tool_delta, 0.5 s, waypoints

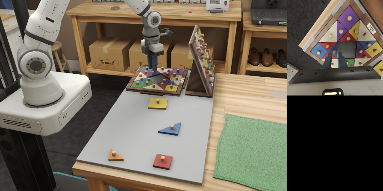R 17 541 1135, 0 100 0, 53 0 -85, 22. Base. Camera 1504, -2 52 85, 100 5 0

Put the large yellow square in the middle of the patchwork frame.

R410662497500500498500 B500500500
